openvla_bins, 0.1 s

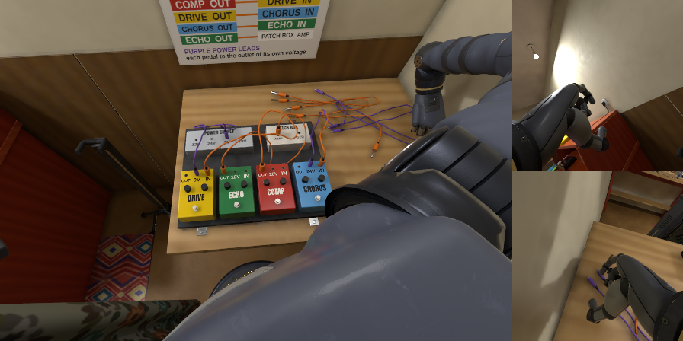R 533 -125 701, 39 37 85, -7 93 -37, 36, tips 15 12 112, 15 81 113, 6 44 74, -10 40 66, -21 39 60. L -505 14 339, -50 -36 79, 29 78 55, 33, tips 16 -14 110, 15 -80 110, 6 -43 74, -10 -40 66, -21 -39 60. Base. Head -35 60. Camera 598, 0 -49 -87

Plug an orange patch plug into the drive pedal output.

128 128 128 128 128 128 94 128 128 128 128 128 128 128 128 128 128 128 128 128 128 128 128 128 128 128 128 128 88 128 128 128 128 128 128 128 128 128 128 128 128 128 128 128 128 128 128 128 128
